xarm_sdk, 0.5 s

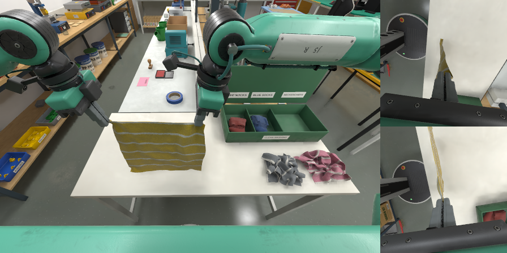R 410 -23 338, 1 17 -98, 100 0 1, 2. L 407 239 339, 1 -17 -99, 100 1 1, 2. Base. Head 0 49. Camera 133 1 630, 66 0 -75, 0 -100 0
right.set_servo_cartesian([409.7, -22.8, 338.2, 179.5, -10.1, 90.1])
right.set_gripper_position(15)
left.set_servo_cartesian([407.4, 239.3, 338.7, 179.7, 9.6, 90.5])
left.set_gripper_position(13)
base.move(0.0, 0.0, 0.0)
head.move(-0.1, 48.6)

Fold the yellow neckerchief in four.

right.set_servo_cartesian([408.4, -22.8, 338.1, 179.7, -10.0, 90.1])
right.set_gripper_position(39)
left.set_servo_cartesian([405.5, 239.7, 339.2, 179.7, 9.5, 90.4])
left.set_gripper_position(0)
base.move(0.0, -0.2, 0.0)
